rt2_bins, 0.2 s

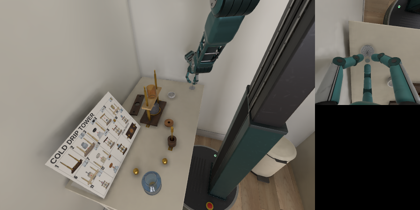R 216 -455 785, 0 0 -100, 36 93 0, 23, tips 0 -20 152, 17 10 152, -17 10 152. Base. Camera 94 513 1474, 30 -65 -70, -93 -36 -7

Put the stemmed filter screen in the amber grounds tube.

0 128 129 125 128 128 128 223 128 128 129 128 127 129 128 127 129 128 128 128
